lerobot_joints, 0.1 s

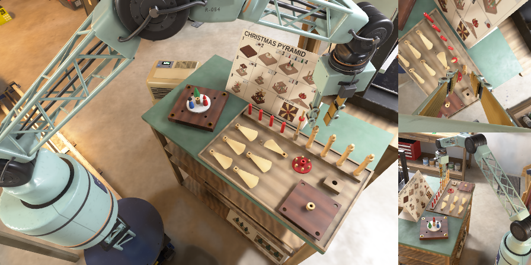R joints 39 53 64 0 65 -84, 793 -617 203, -1 1 -100, 71 -70 -1, 42. Torso joints 173. Base. Camera 194 -720 903, 36 47 -81, 66 -74 -13
{"j1.pos": 39.0, "j2.pos": 52.7, "j3.pos": 63.6, "j4.pos": 0.3, "j5.pos": 64.6, "j6.pos": -84.5, "grip.pos": 24, "t1.pos": 172.6, "forward.pos": 0.0, "left.pos": 0.0, "turn_left.pos": 0.0}

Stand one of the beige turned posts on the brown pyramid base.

{"j1.pos": 39.0, "j2.pos": 52.3, "j3.pos": 64.9, "j4.pos": 0.1, "j5.pos": 62.8, "j6.pos": -84.3, "grip.pos": 24, "t1.pos": 172.7, "forward.pos": 0.0, "left.pos": 0.1, "turn_left.pos": 0.0}
